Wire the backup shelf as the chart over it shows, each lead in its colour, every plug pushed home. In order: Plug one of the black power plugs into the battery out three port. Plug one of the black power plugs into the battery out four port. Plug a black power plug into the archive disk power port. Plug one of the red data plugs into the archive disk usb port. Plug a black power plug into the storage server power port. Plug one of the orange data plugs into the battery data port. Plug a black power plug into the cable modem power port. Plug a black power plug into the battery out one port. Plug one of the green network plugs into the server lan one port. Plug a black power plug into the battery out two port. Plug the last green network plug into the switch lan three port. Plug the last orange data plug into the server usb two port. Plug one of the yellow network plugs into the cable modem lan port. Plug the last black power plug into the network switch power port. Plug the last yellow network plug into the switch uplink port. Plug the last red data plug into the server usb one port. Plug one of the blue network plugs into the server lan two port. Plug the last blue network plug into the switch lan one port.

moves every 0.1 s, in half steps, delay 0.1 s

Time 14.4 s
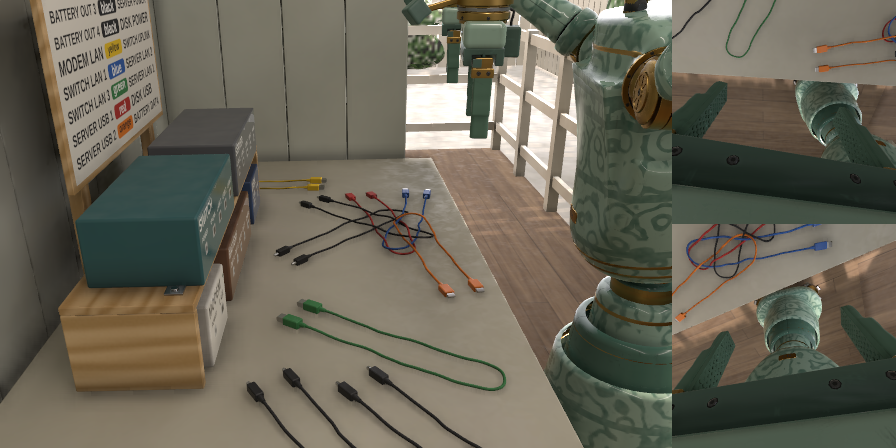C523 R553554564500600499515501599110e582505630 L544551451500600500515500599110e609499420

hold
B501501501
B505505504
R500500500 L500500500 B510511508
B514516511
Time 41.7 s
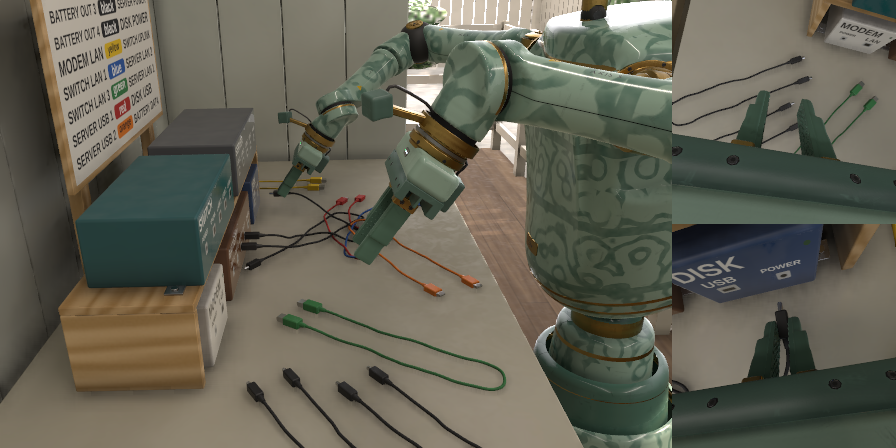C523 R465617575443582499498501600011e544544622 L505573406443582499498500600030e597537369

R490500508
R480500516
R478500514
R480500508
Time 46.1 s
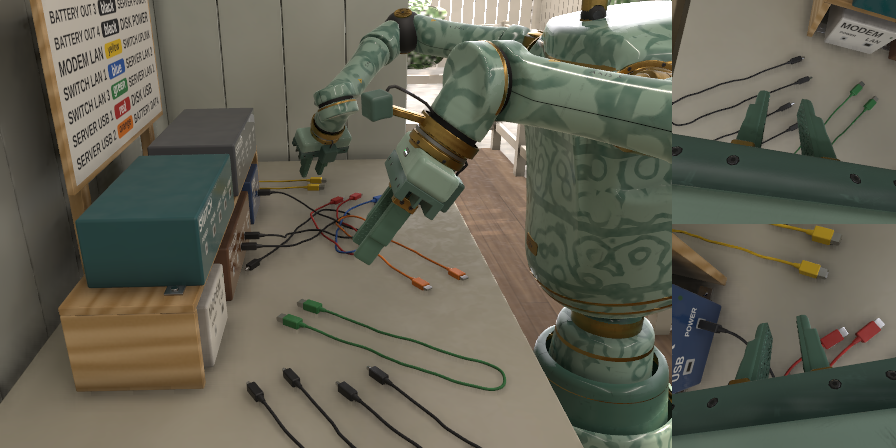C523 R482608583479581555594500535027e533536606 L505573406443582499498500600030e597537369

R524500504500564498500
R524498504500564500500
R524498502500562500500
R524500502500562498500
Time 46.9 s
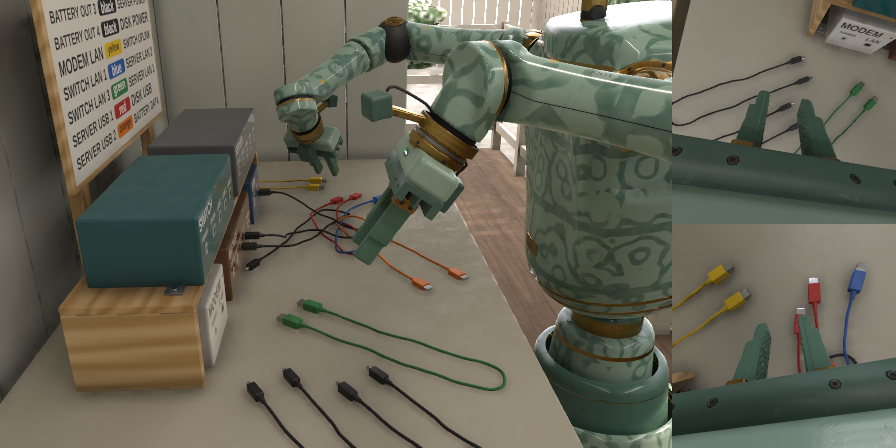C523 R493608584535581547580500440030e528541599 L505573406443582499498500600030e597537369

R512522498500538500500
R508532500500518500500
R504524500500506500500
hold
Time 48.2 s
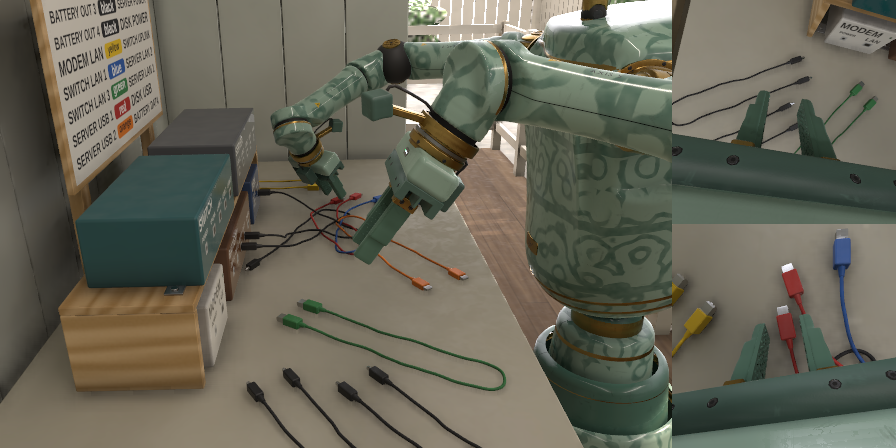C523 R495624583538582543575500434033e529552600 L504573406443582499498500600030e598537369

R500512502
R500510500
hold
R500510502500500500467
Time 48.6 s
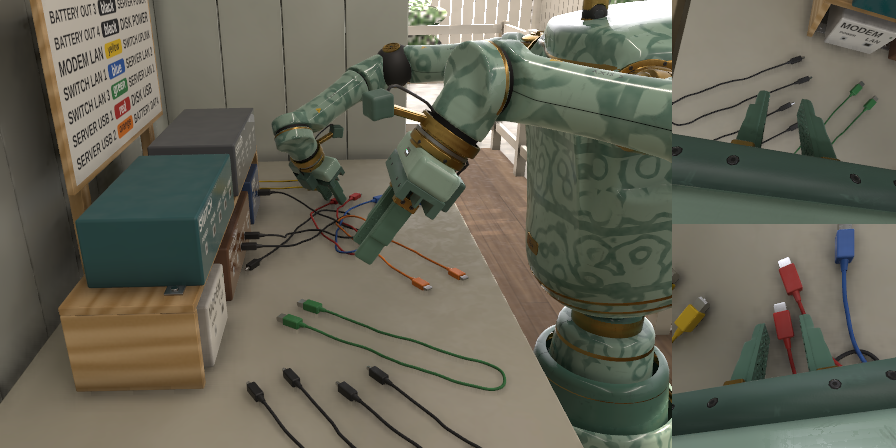C523 R495625583538582543575500434033e529553599 L505573406443582499498500600030e597537369

hold
hold
hold
R498508504
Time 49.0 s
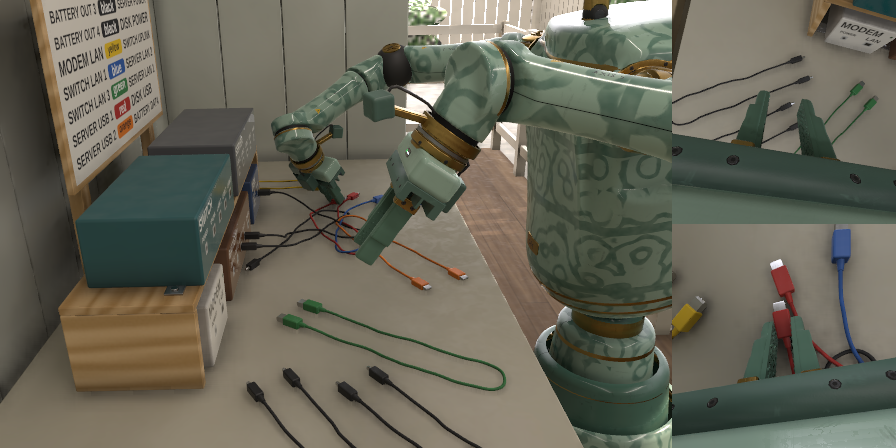C523 R495625583539582543575499433016e528553599 L505573406443582499498500600030e598537369

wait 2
R500480502
R498450500500496504500
R496424496500480502500
R492418492500462500500
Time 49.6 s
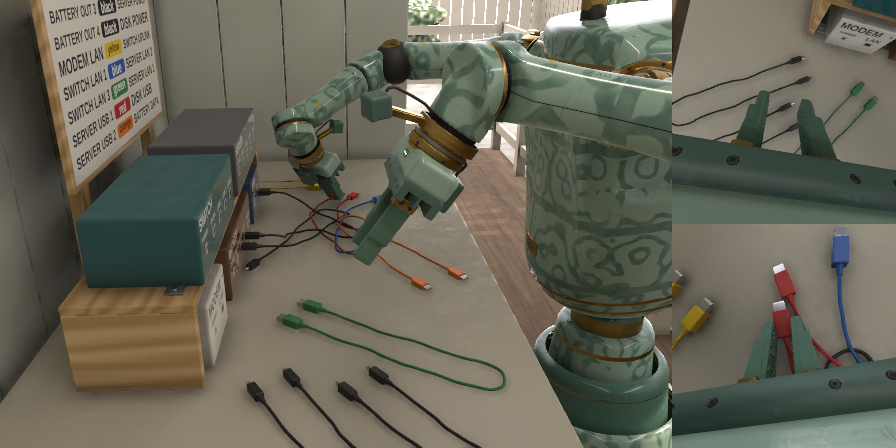C523 R495616583535582545579500438016e529547601 L504573406443582499498500600030e597537370

R488430490502448500500
R482446488502442500500
R480456488502438500500
R480460486500438500500
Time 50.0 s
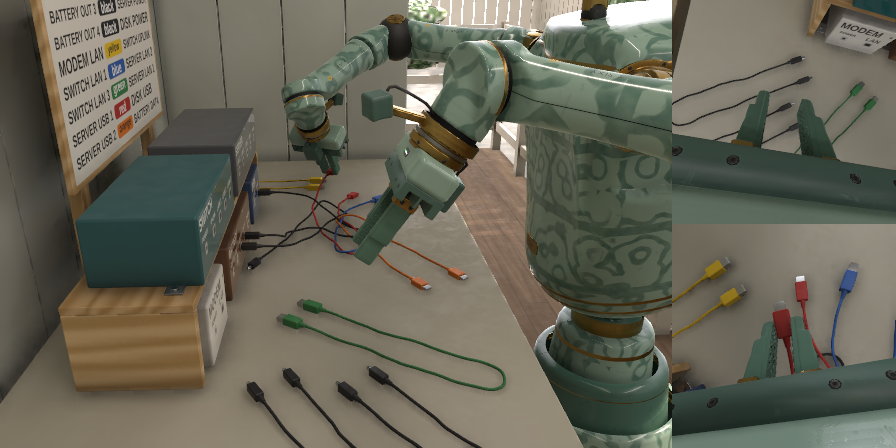C523 R491605581517582555595501469016e530535600 L504573406443582499498500600030e598537369

R482468484500438500500e510474510
R482478482500438500500e510486514
R482488480500436500500
R480494480500436500500
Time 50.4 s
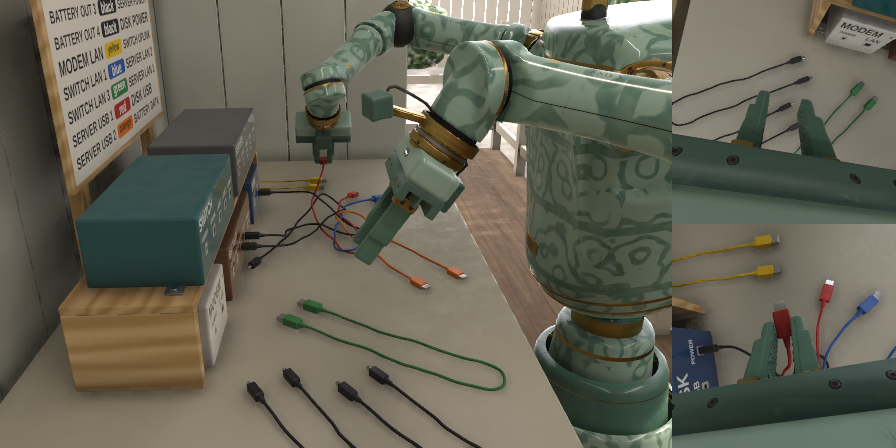C523 R487599577491582557599500515016e532531603 L504573406443582499498500600030e597537369

R482502478500438500500
R482506476498438502500
R482512476498438502500
R484516476498436500500
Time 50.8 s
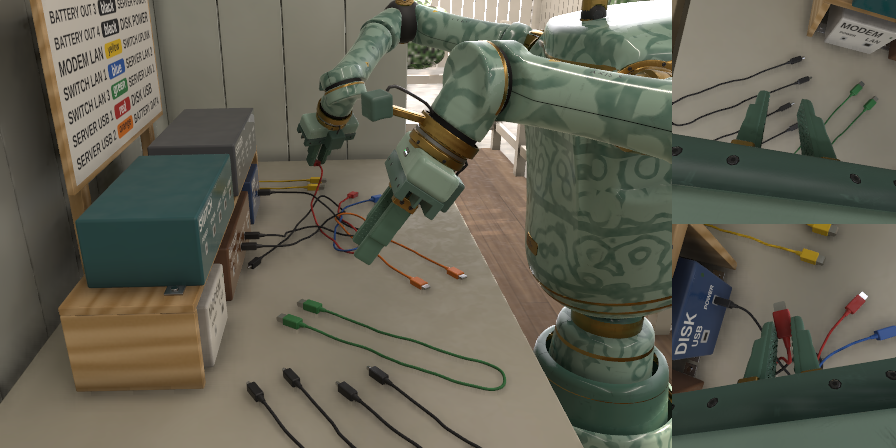C523 R483600572466582546582501558016e535531608 L504573406443582499498500600030e597537369

R484522474500436500500
R486524472500438500500
R486524472498438500500
R486524472498436500500
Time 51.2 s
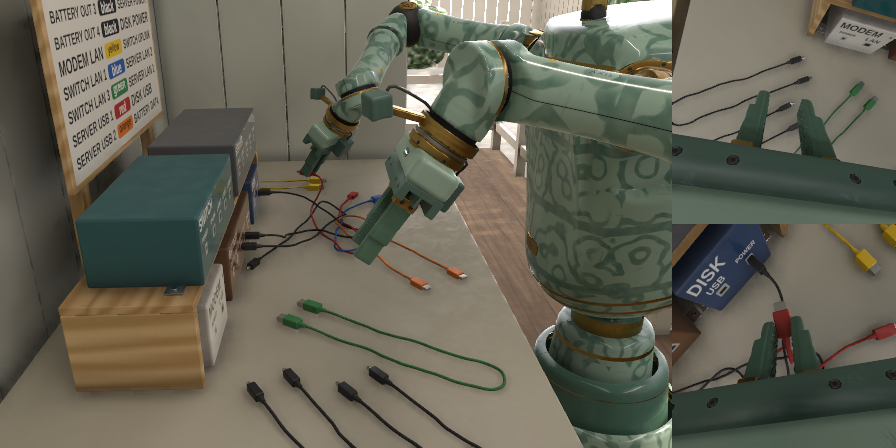C523 R480605567450582527547500588016e538534614 L505573406443582499498500600030e597537369

R482528474498438502500
R476532476498444500500
R462534481498460500500
R450536487500476500500
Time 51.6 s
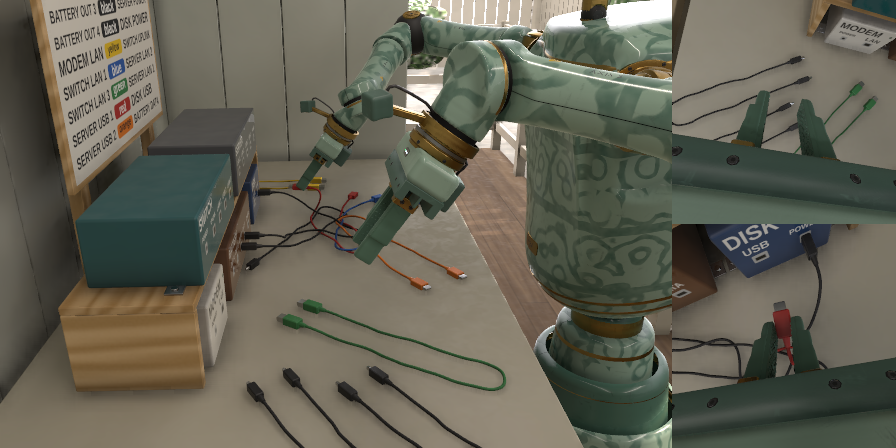C523 R475611561443582503506501600016e540540618 L505573406443582499498500600030e598537369

R450534493500488500500
R458526497
R476514502
hold
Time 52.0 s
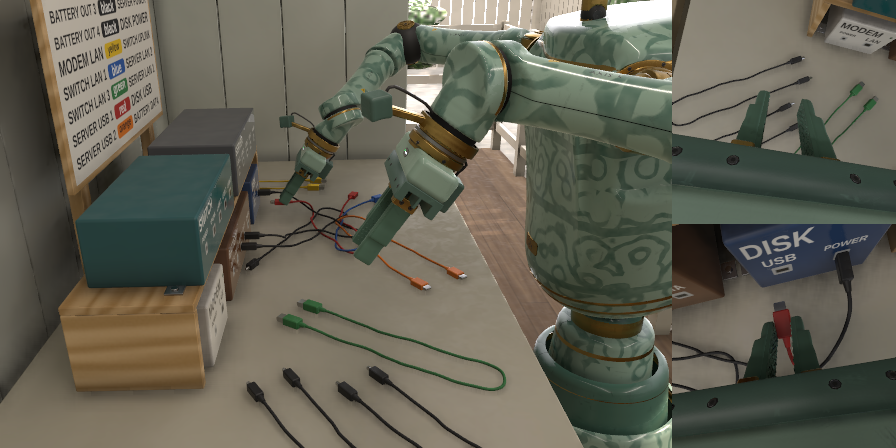C523 R466617560444583498498501600016e537544614 L504573406443582499498500600030e597537369

hold
hold
R488498508
R476496514
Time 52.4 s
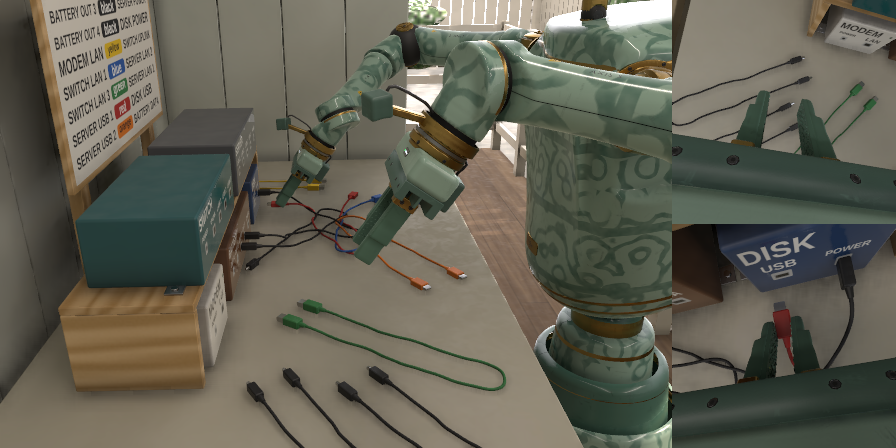C523 R464617561443582498498501600016e537544614 L505573406443582499498500600030e597537369

R474496510
R480498506
R482500502
R484500500
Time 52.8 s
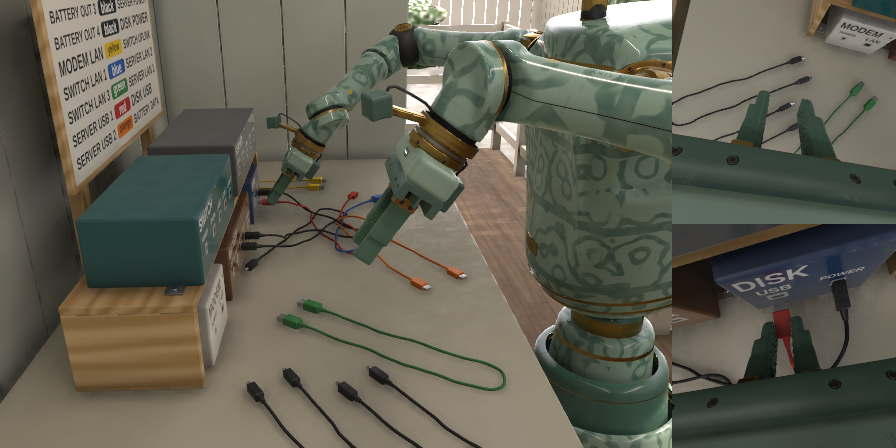C523 R459617562443582498498501600016e536544613 L505573406443582499498500600030e597537369

R484498500
R486500500
R488500500
hold
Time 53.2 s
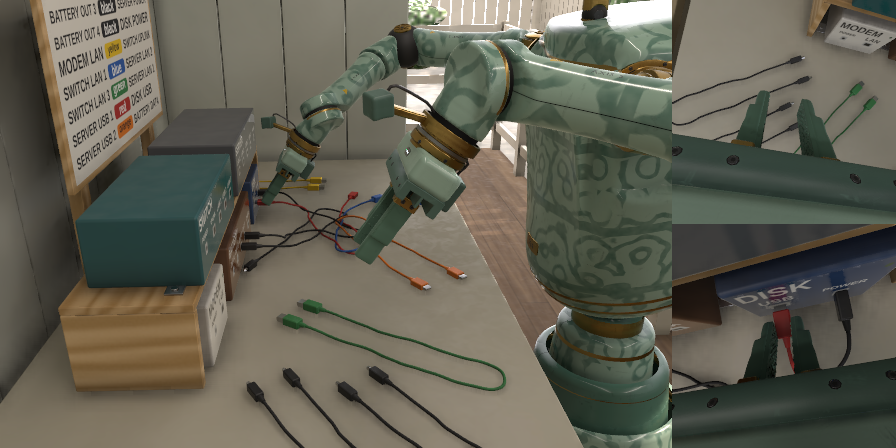C523 R458617562444583498498501600016e535545611 L505573406443582499498500600030e597537369

hold
R484500500
R476500500
R474500500
R478500500
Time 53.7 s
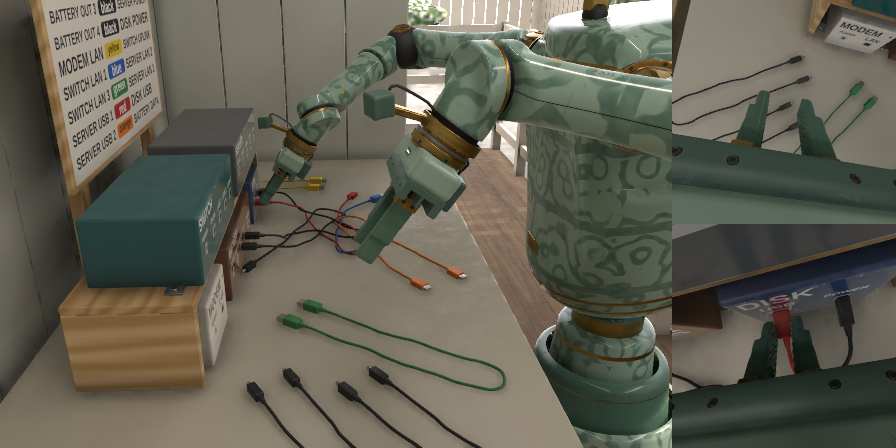C523 R456617562445584498498501600016e534545610 L505573406443582499498500600030e597537370

hold
hold
hold
R490500500
R498498500500500506512
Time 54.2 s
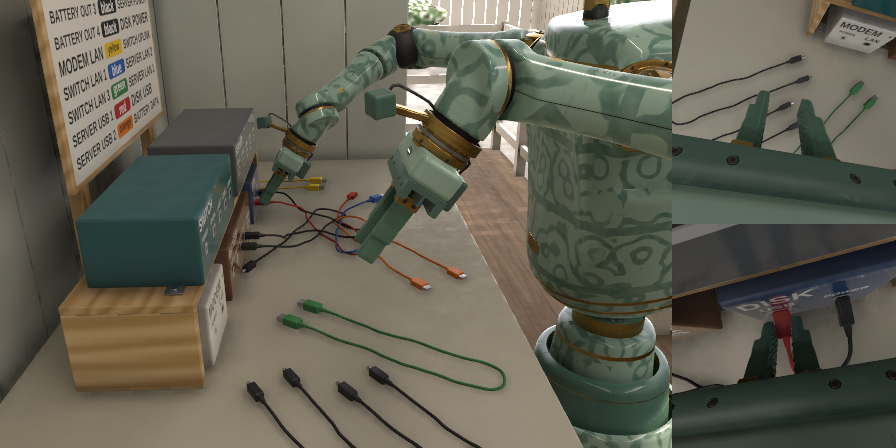C523 R456617562445584498499501600016e534545610 L505573406443582499498500600030e598537369

R500498500
hold
hold
hold
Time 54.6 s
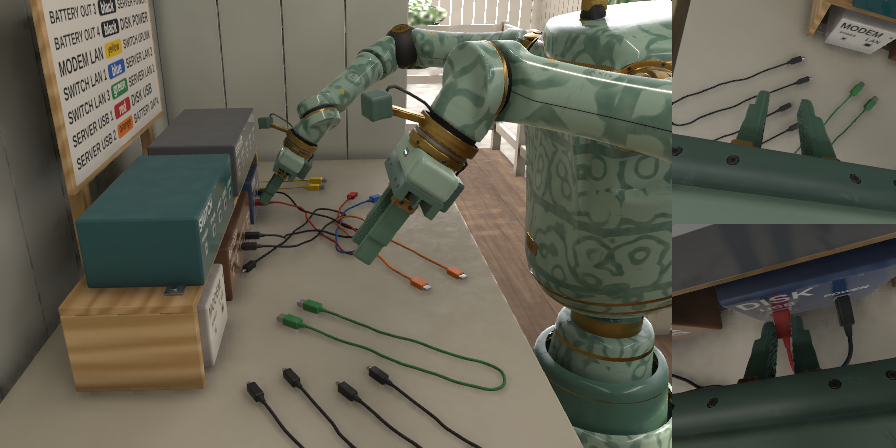C523 R456617562444583499499501600016e534545611 L505573406443582499498500600030e598537369

hold
R504496500
R522480500
R544462501498500502500
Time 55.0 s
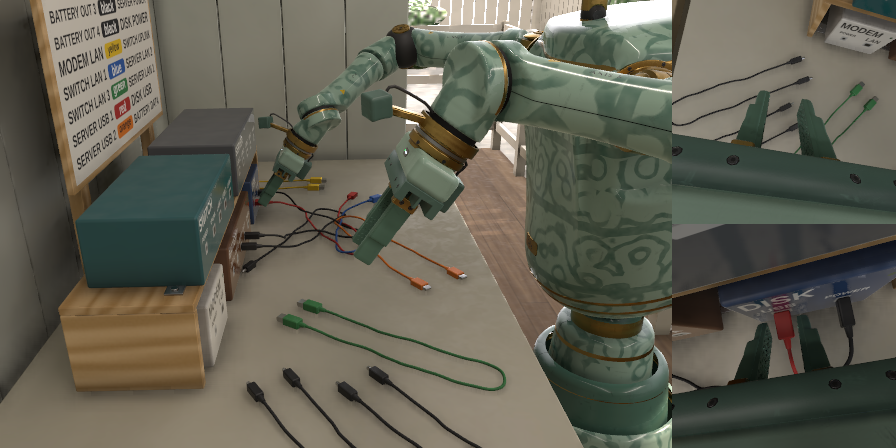C523 R458615562443582498498501600028e535544612 L504573406443582499498500600030e598537369

R570448499494504506500
R586442495488514506500
R570440489468536501500
R542444485448556495500
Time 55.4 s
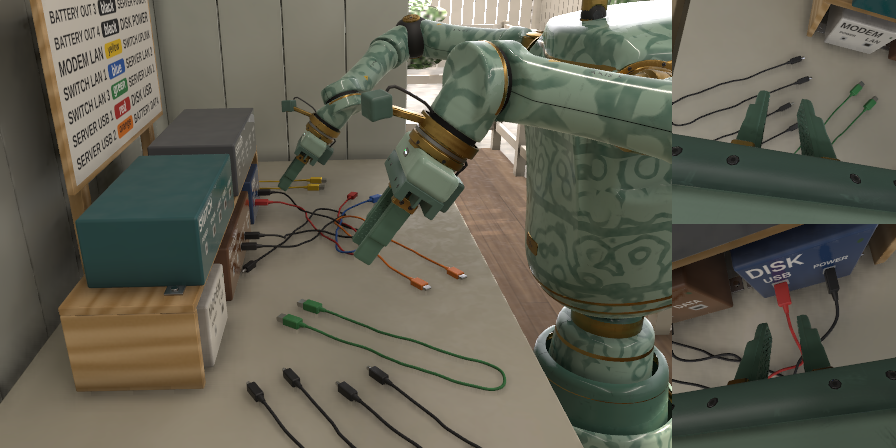C523 R471605561440580497506508600028e543539621 L505573406443582499498500600030e598537369

R524456484436566491500
R518464484434570487500
R516472484436570483500
R514478484438570479497
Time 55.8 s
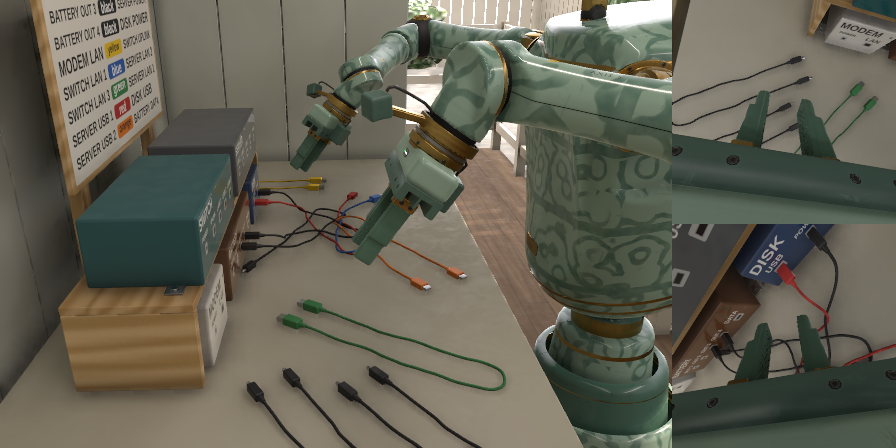C523 R477596557443581488556549566028e546542625 L505573406443582499498500600030e597537369

R512484486440568477500
R512486488442568477500
R510488488444568475500
R510490488444570473500
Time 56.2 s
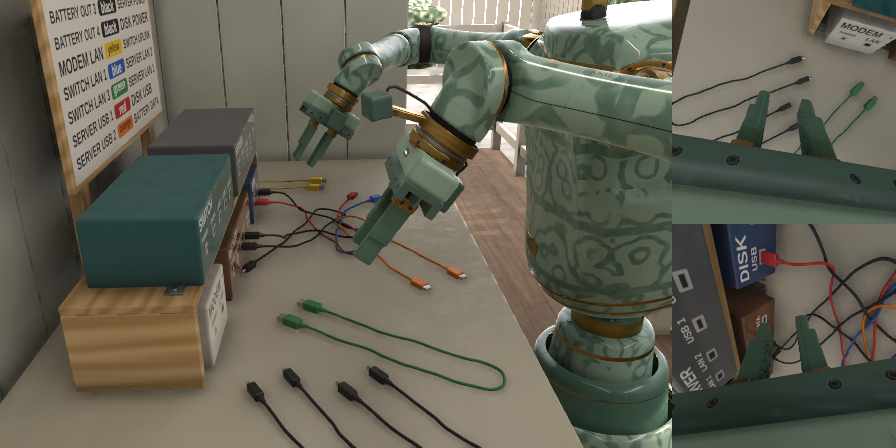C523 R479593554449584480585553506025e547547626 L505573406443582499498500600030e597537369

R510492488444572469500
R510494488445572467500
R508496488447572465500e502516502
R508498488451570465500
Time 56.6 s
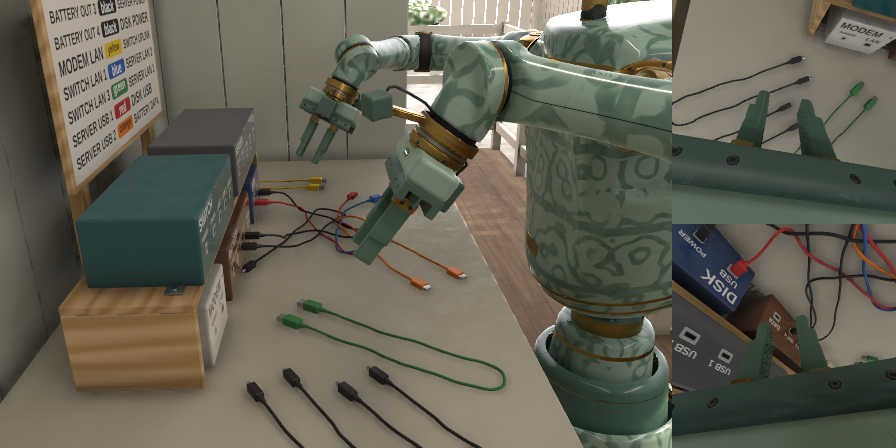C523 R481592552455585473583528451025e547551626 L505573406443582499498500600030e597537369

R506498490451572463500
R506500490451574459500
R506502492455574457500
R504504492457572457497
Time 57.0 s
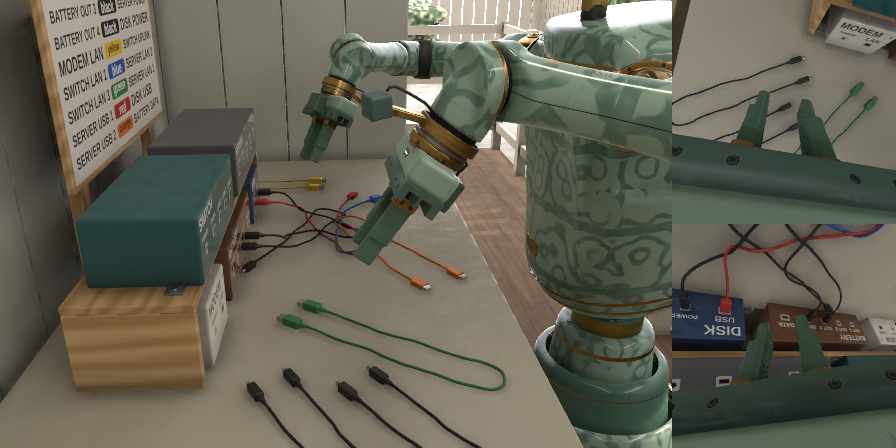C523 R482592549462585464546484413025e547555625 L505573406443582499498500600030e597537369

R502506492459572457500
R502506494459572455500
R502508494463570455500
R500510496465568455500
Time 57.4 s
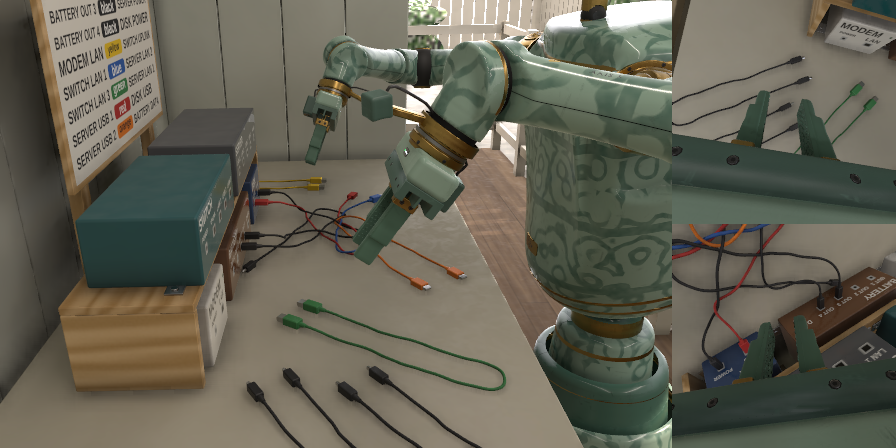C523 R483593548469585457487451414022e547561624 L505573406443582499498500600030e597537369

R498512494467568453500
R496512496469568453500
R494514496471568454500
R492518496473566456500
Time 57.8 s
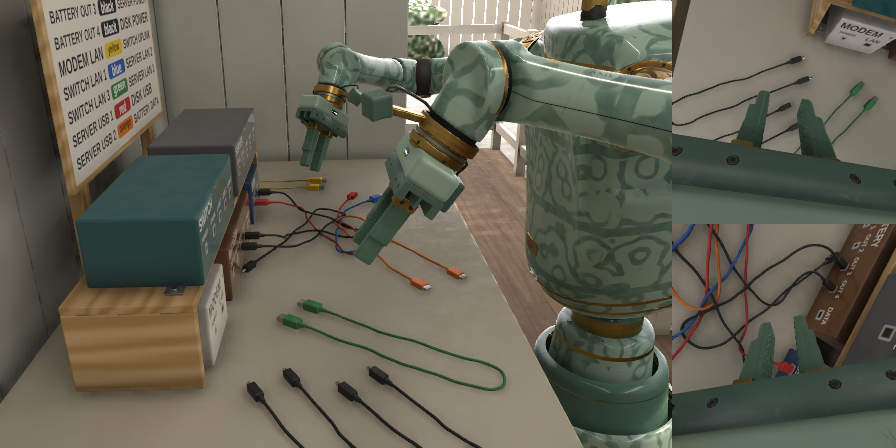C523 R482596547474583451433448447022e547566623 L505573406443582499498500600030e597537369

R492518498475558460500e498516492
R492518500479552464497
R490518498481550464497
R488520498483548466500
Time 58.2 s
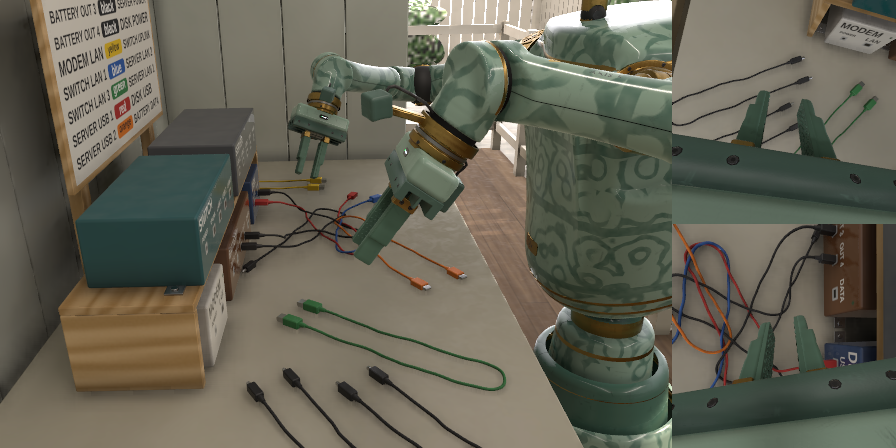C523 R480600546477582447406467490019e547570621 L505573406443582499498500600030e597537369

R488520498484542470500
R488520500486538474500
R488522498488534476500
R488526498488530478500
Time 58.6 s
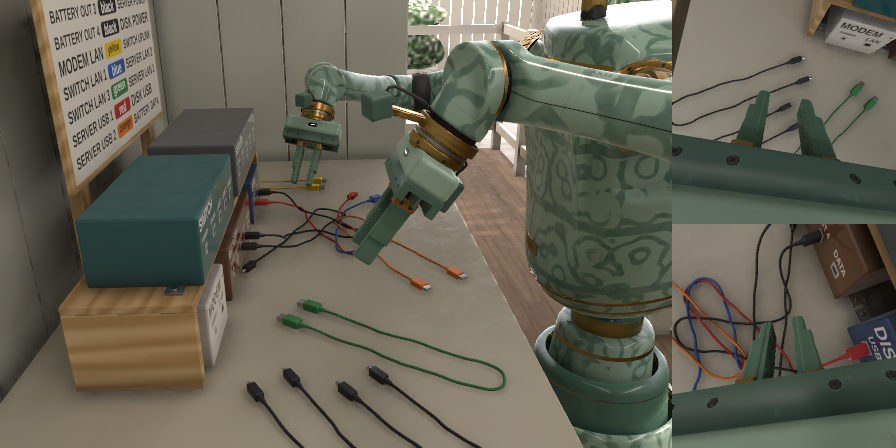C523 R478605546478581445403489522019e546574618 L505573406443582499498500600030e597537369

R490538500492522484500
R494546500496512492500
R498532500
R500512500500502500500
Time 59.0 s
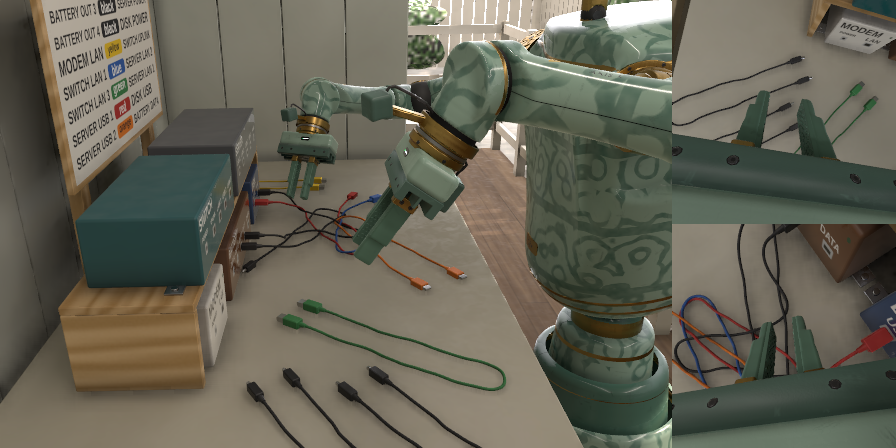C523 R476613546479580444406500535019e547578617 L505573406443582499498500600030e597537369

hold
hold
R502510500500506500497
R504520498502514498494
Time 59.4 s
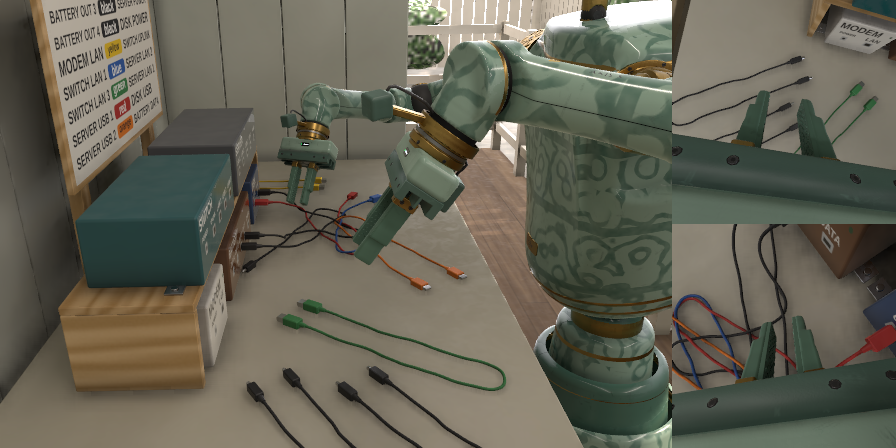C523 R476613546478580445407500536019e547578617 L505573406443582499498500600030e597537369

R506530496502518498500
R506536494502518498500
R504536498502512500500
R502528500502506500500
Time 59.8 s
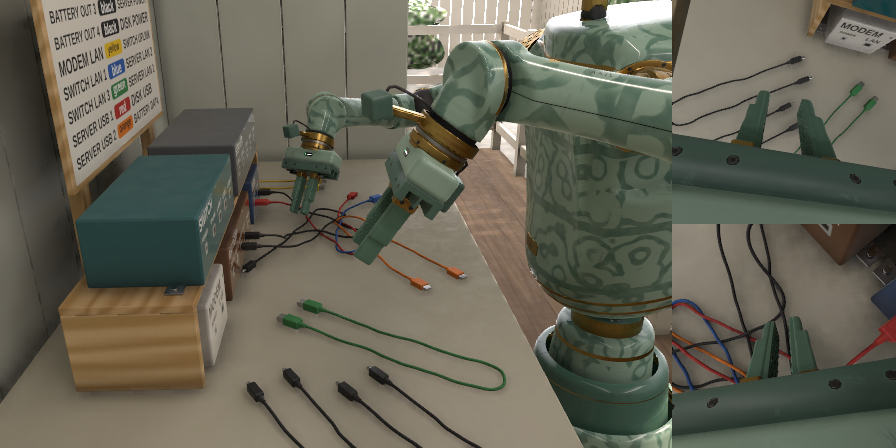C523 R477621545473582449412501547013e549582616 L505573406443582499498500600030e597537369

R502520500
R502516498
R500512500
R500510500
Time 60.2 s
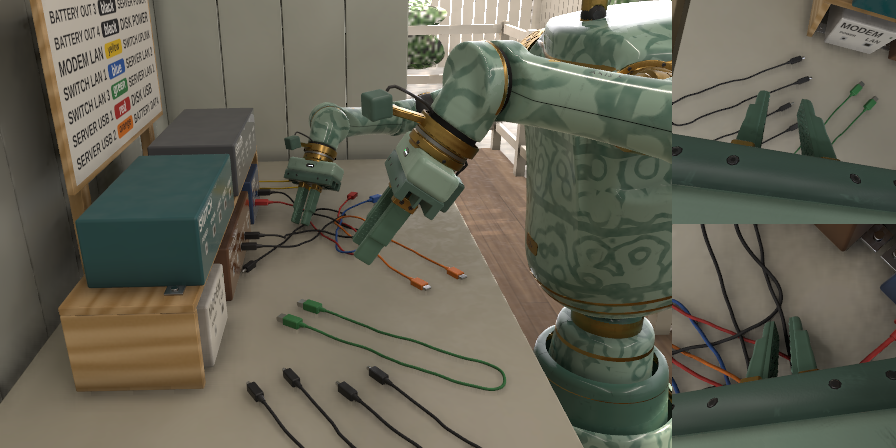C523 R477625545472582450413500549013e550584616 L505573406443582499498500600030e597537369

hold
hold
R500500502500500500487
hold
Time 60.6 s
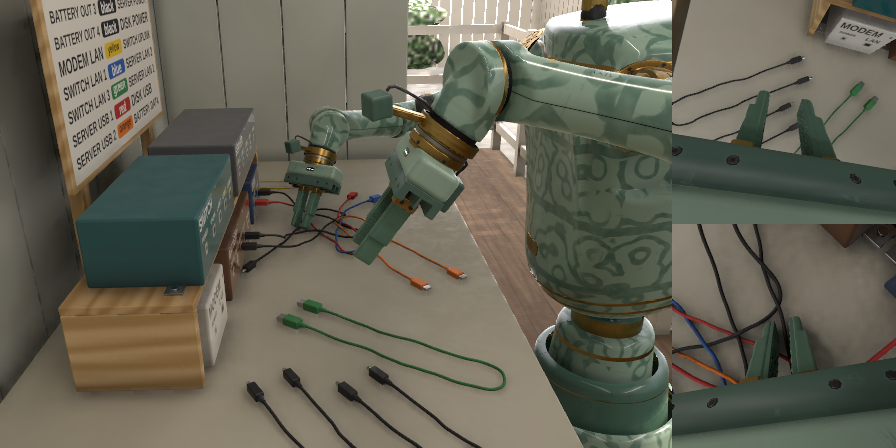C523 R477626545472582450413500549013e550584616 L505573406443582499498500600030e597537369

hold
hold
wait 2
R502474500
R502450504
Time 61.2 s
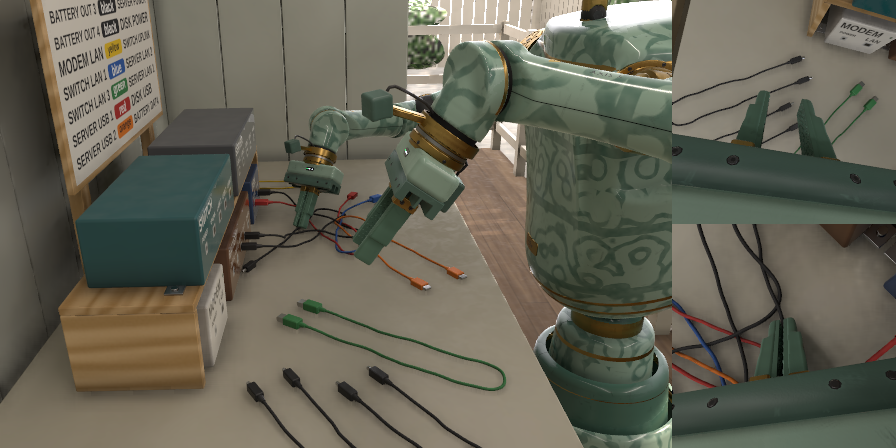C523 R477625545472582450413500549002e550584616 L504573406443582499498500600030e597537369

R502434520500496500500
R501436542500490500500
R501456566500486500500
R501482582500482500500
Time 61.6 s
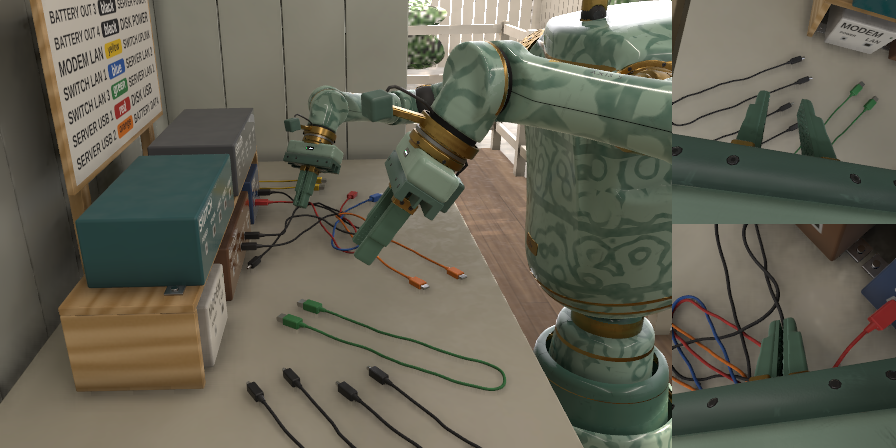C523 R477613551474582449411500545002e551577621 L505573406443582499498500600030e597537369

R501496588500482500500
R499500588500482500500
R499500588502482500500
R501498588502482500500
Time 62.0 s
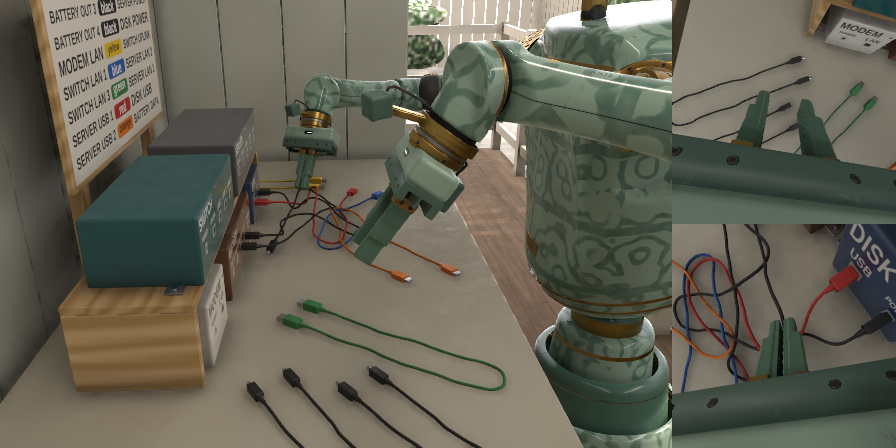C523 R477612569481582445406500533002e554572626 L505573406443582499498500600030e598537369

R501500590502482500500
R501500588500482500500
R501508580500484500500
R499518566502488500500
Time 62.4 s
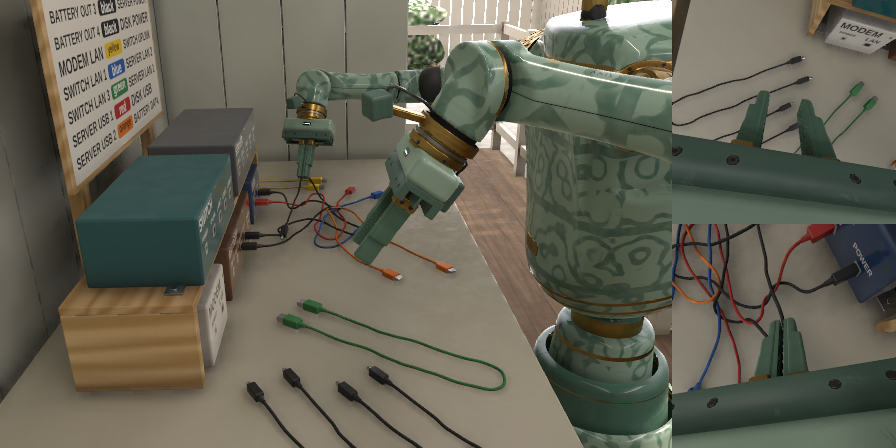C523 R477612588488581443402500520002e555568628 L505573406443582499498500600030e597537369

R499534540502492500500
R500548516
R500552504
R500544502
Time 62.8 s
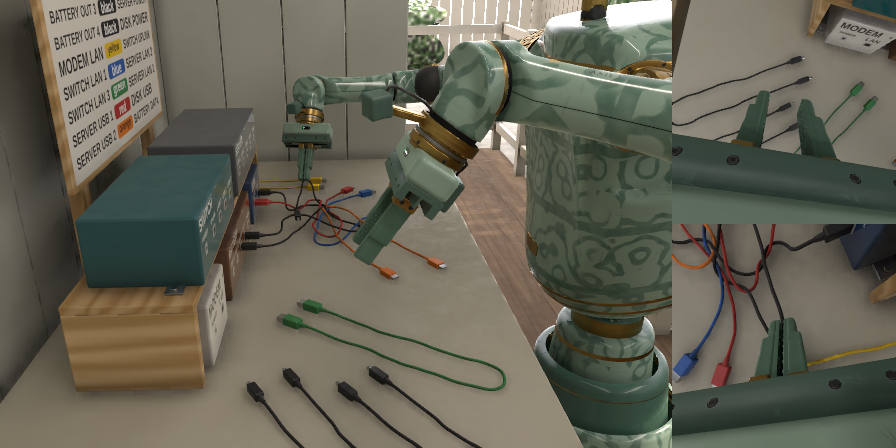C523 R477620595491582443401500515002e554571627 L505573406443582499498500600030e597537369

R500528500
R502514500500500500514
hold
R500500502
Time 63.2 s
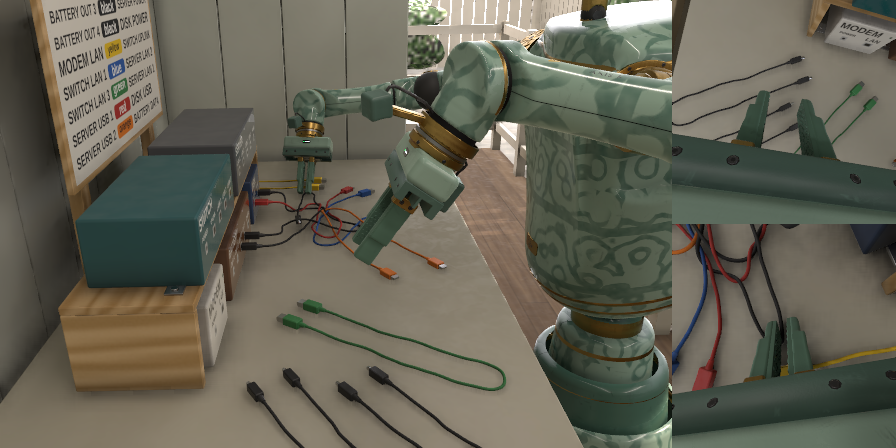C523 R477626595491582443401500516016e554572626 L505573406443582499498500600030e597537369

hold
R500496500
R502480500
R502464502500500500503
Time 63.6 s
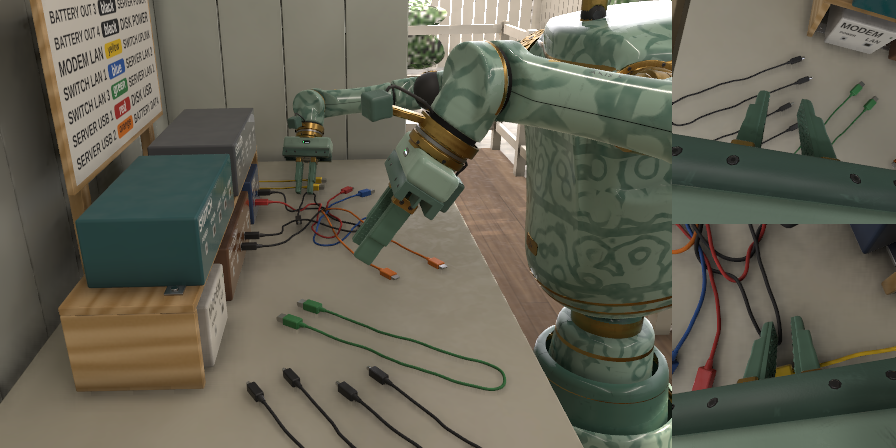C523 R477624595491582443401500516016e554572626 L504573406443582499498500600030e597537369

R502458502
R502464500
R500478500
hold
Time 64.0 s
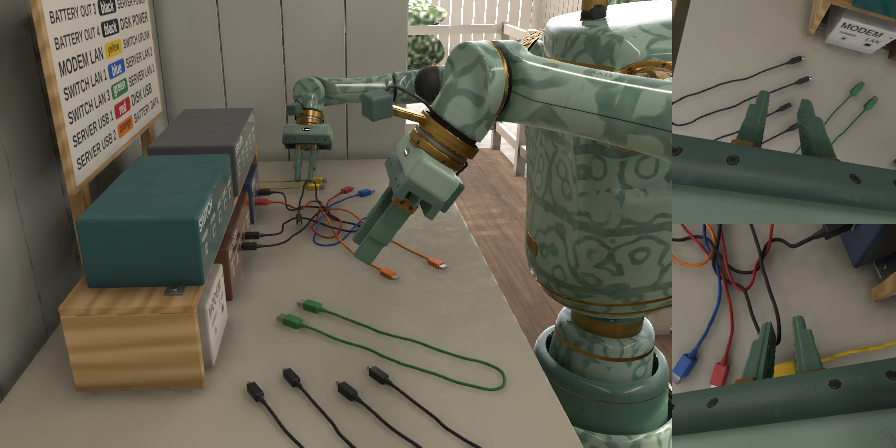C523 R477617595491582443401500516019e554569628 L505573406443582499498500600030e597537369

hold
R502472500
R502444500
R504414502502498502500
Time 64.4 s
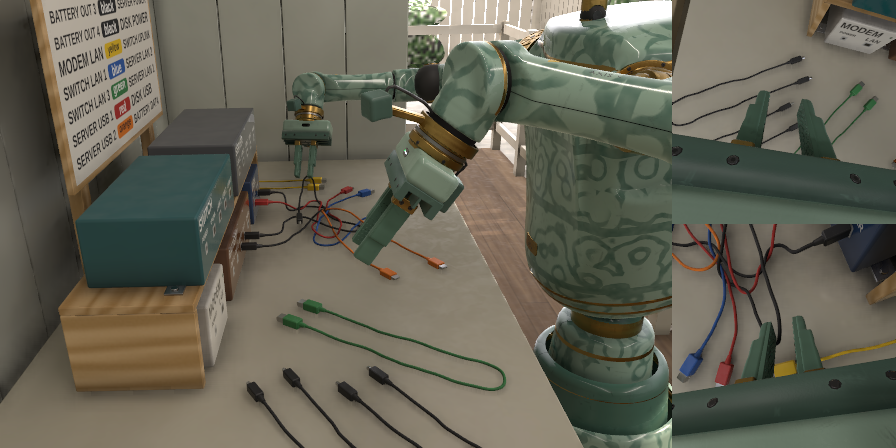C523 R477612595491582443401500516019e554567628 L504573406443582499498500600030e597537369

R510402500508498504505
R532412497532494507500
R552438487552490509505
R541474449544494509500
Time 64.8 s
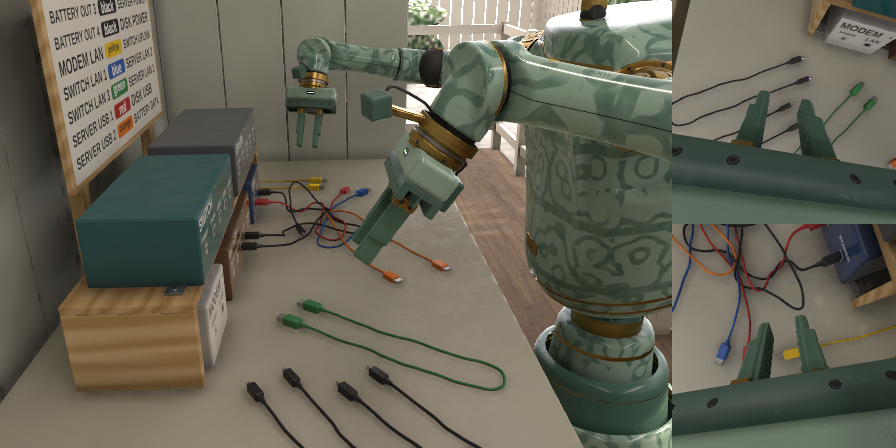C523 R482594594489591460401493511028e558557633 L505573406443582499498500600030e597537370

R511500408522500508500
R490516384498504504500
R480518380478506502505
R474522380466510499500
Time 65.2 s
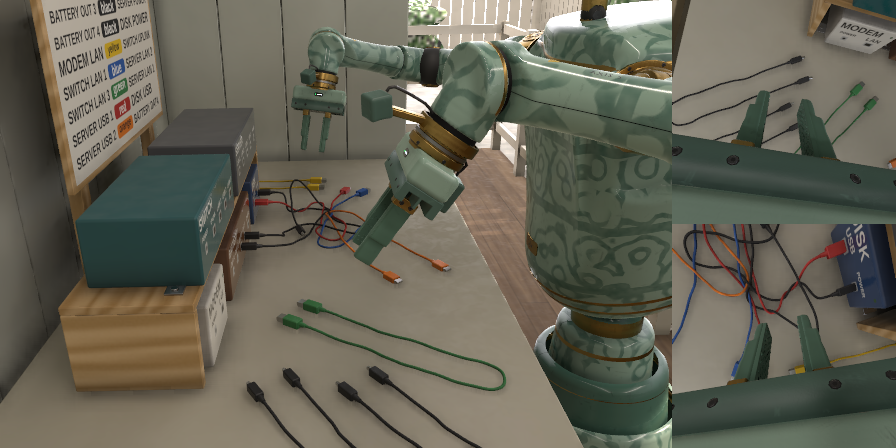C523 R482596572485592464401489513033e551561628 L504573406443582499498500600030e597537369

R470530382464514497500
R464548399468518491500
R461562421474520490500
R471566456484516492500
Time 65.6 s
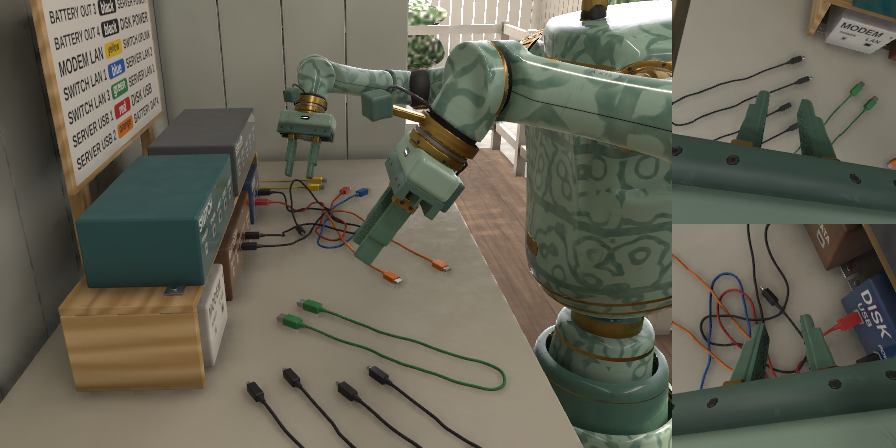C523 R474606551484583447404498526033e545573617 L504573406443582499498500600030e597537369

R486558484494508496503
R496536498
hold
hold
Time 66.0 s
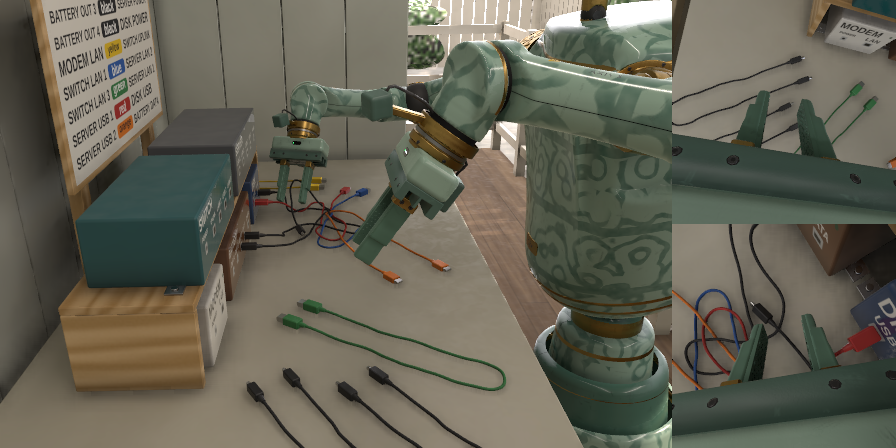C523 R472614549483582445404500530036e544577614 L505573406443582499498500600030e597537369

hold
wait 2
R508506490500486500500
R514514478500472500500
R521522466500460502500
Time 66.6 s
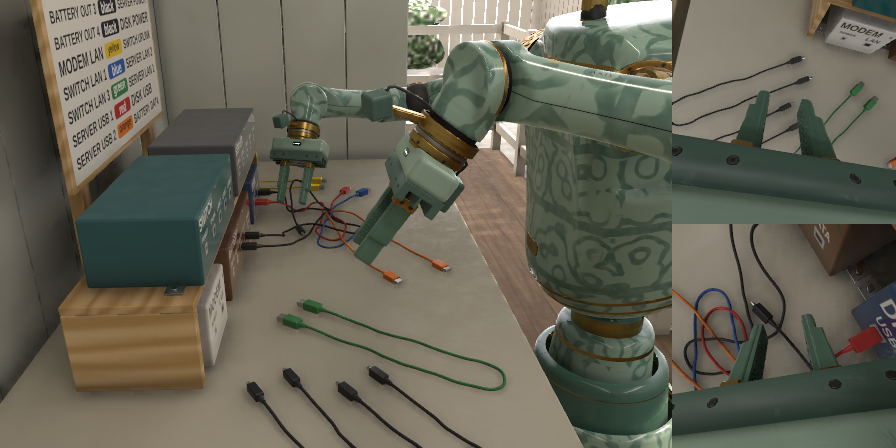C523 R473615548487582445403500523036e543577613 L505573406443582499498500600030e597537369

R523528462498454502500
R518534470498464500500
R510536484500480500500
R504528496
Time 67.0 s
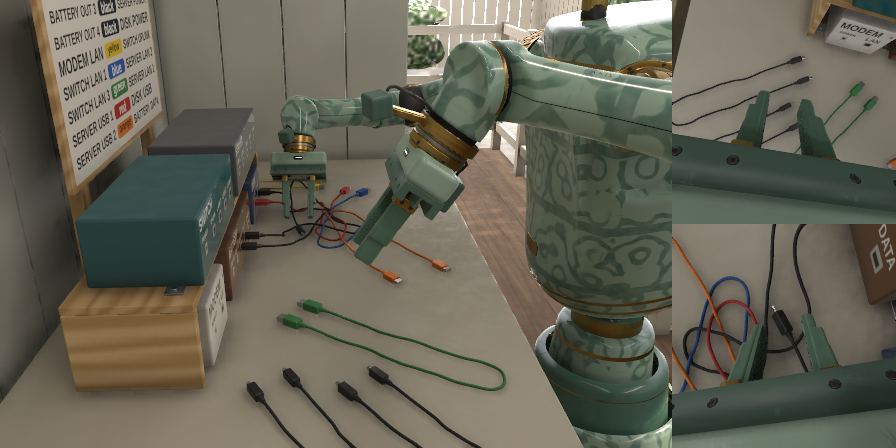C523 R477622541502582442400500495036e540578607 L504573406443582499498500600030e597537369

R502520500
R500514500
R500510500500500500464
R500508500
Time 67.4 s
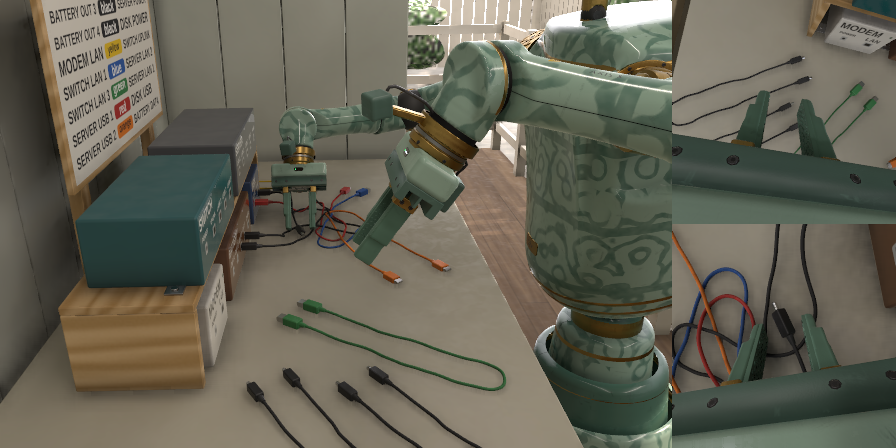C523 R478625541503581442400500494016e540579606 L505573406443582499498500600030e597537369

hold
hold
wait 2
R500504502502502500510
R500500502502502500508
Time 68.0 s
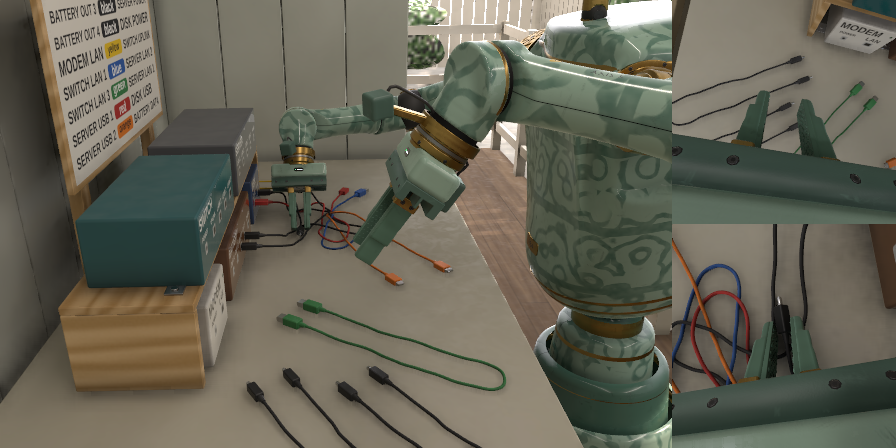C523 R478625541503582442400500495020e540579607 L505573406443582499498500600030e597537369

hold
R502500502
R502500506
R500500510500500500477
